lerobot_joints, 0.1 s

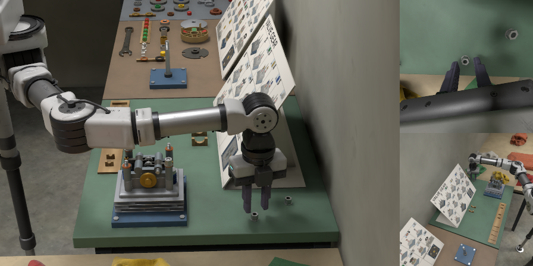R joints 67 92 -87 72 -89 94 -100, 776 -317 37, 0 0 -100, 96 27 0, 28. Torso joints 583. Base. Camera 647 -1443 890, 1 86 -51, 100 -2 -1
{"j1.pos": 66.6, "j2.pos": 92.0, "j3.pos": -86.8, "j4.pos": 72.1, "j5.pos": -89.3, "j6.pos": 93.6, "j7.pos": -100.1, "grip.pos": 26, "t1.pos": 582.8, "forward.pos": 0.0, "left.pos": 0.0, "turn_left.pos": 0.0}

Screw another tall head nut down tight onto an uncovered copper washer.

{"j1.pos": 66.7, "j2.pos": 91.6, "j3.pos": -87.1, "j4.pos": 72.1, "j5.pos": -89.5, "j6.pos": 93.2, "j7.pos": -105.7, "grip.pos": 26, "t1.pos": 582.9, "forward.pos": -0.3, "left.pos": 0.3, "turn_left.pos": 0.0}
